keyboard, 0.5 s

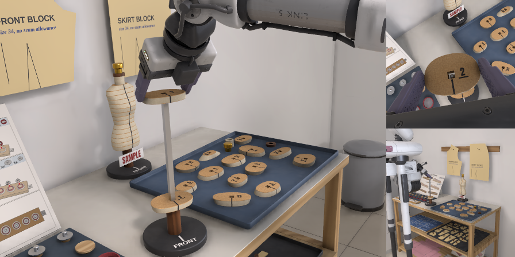R -60 145 700, -33 70 63, 88 0 47, 80. Base. Camera 1213, -2 30 95, 100 5 0

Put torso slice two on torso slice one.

> a1 f64 s1 x2
